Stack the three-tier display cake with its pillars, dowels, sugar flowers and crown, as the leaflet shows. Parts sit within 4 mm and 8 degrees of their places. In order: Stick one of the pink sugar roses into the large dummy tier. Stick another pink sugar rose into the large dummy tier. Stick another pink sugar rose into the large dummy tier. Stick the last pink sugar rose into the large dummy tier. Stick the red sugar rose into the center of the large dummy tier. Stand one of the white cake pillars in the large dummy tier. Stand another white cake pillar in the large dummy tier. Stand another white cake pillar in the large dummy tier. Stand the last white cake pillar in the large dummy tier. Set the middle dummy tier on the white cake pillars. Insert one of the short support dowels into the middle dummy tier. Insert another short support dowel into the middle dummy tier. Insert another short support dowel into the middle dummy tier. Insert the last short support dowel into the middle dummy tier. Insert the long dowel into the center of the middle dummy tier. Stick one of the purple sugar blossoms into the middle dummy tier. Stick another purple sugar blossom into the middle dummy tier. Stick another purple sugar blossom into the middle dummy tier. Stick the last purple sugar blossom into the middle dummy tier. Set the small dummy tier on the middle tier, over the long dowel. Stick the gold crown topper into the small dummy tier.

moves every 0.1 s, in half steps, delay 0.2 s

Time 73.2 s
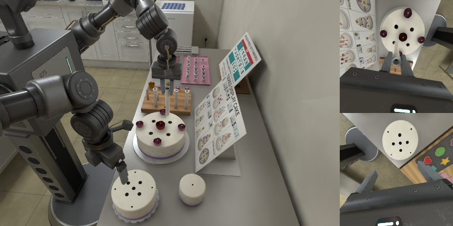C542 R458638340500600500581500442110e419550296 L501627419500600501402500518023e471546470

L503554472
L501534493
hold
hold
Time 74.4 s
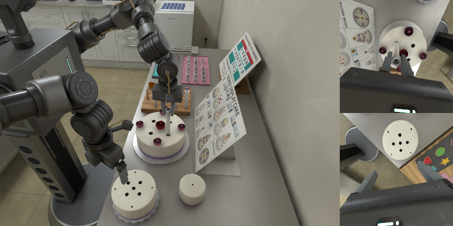C542 R458638340500600500581500442110e419550296 L502642408500600500402500518023e475556462

L499568501
L500570500e516540496
L500566500e513536496
L499554499
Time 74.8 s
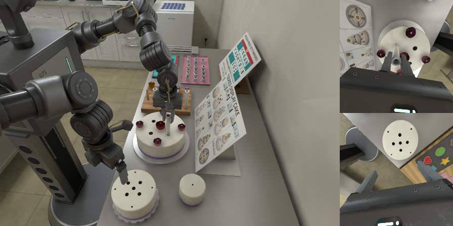C542 R458638340500600500581500442110e419550296 L502652408500600500402500518023e478563462

L499532501
L499514501
hold
hold
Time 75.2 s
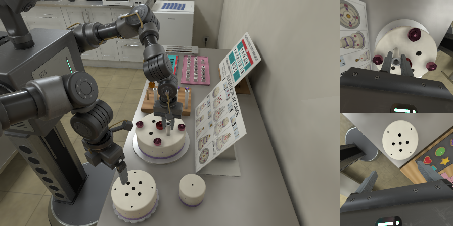C542 R458638340500600500581500442110e419550296 L502661408500600500402500518023e479567461

hold
L500500500500500500513
hold
hold
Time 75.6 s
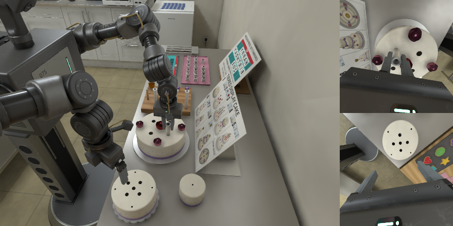C542 R458638340500600500581500442110e419550296 L502661408500600500402500518033e479568462

hold
L499488499
L499470499
L500448500
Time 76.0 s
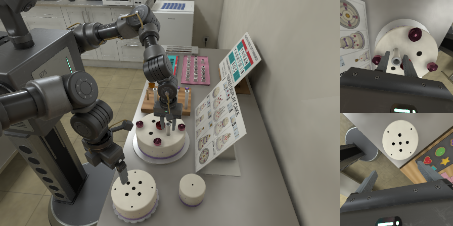C542 R458638340500600500581500442110e419550296 L502660408500600500402500518036e479567462

L501436504
L504436524
L508444554
L515458586
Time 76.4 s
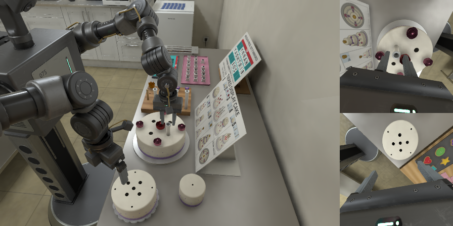C542 R458638340500600500581500442110e419550296 L502650409500600500402500518036e477561463

L519472610e507468600
L521484620e505474608
L521494623e502484607
L521500623e499492607
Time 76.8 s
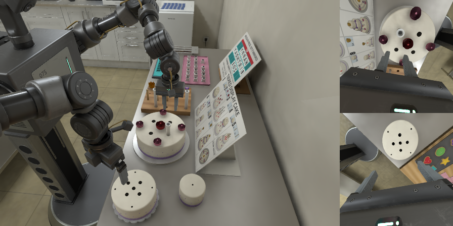C542 R458638340500600500581500442110e419550296 L505644427500600500402500518036e478555481

L522506622e497498605
L521510620e494502599
L519516622e492508598
L519524619e491514590
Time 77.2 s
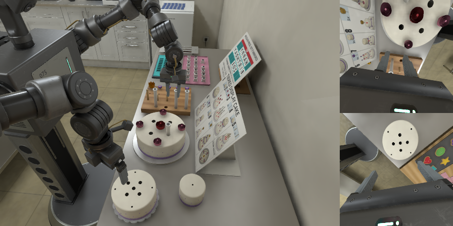C542 R458638340500600500581500442110e419550296 L509645451500600500402500518036e478554501

L519534613500500500500e494530590
L516540593e500544576
L510546564
L505536534
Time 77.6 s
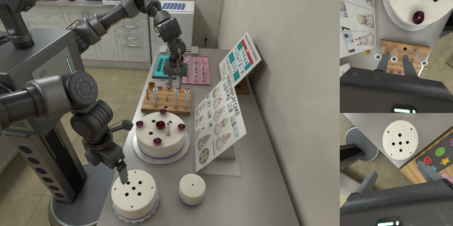C542 R458638340500600500581500442110e419550296 L512651471500600499402500518036e476559517

L503522511
hold
L499500499
hold
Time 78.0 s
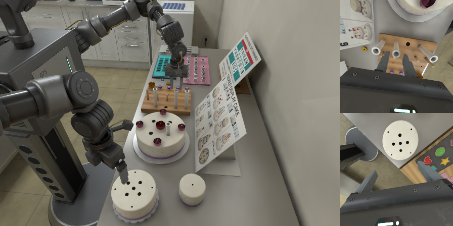C542 R458638340500600500581500442110e419550296 L513655476500600500402500518036e477563521

L499502501
L500516500
L500534497
L500546497
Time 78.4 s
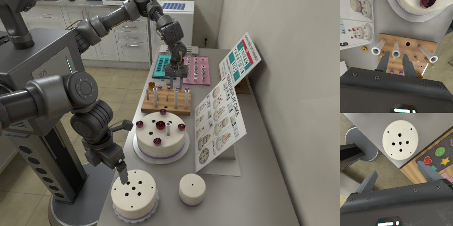C542 R458638340500600500581500442110e419550296 L513656476500600500402500518036e477563521

L500544500
L499530501
hold
hold
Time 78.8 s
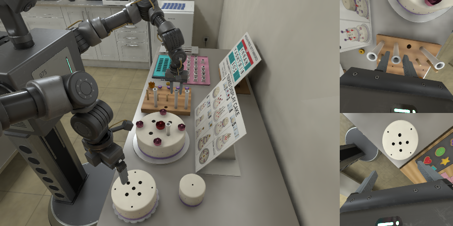C542 R458638340500600500581500442110e419550296 L513664476500600500402500518036e479568520

hold
L500500500
L500500500500500500497
hold
L500500500
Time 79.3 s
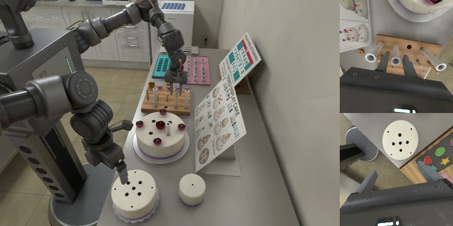C542 R458638340500600500581500442110e419550296 L513664476500600500402500518036e479569520

L500500500500500500497
hold
L500500500500500500497
hold
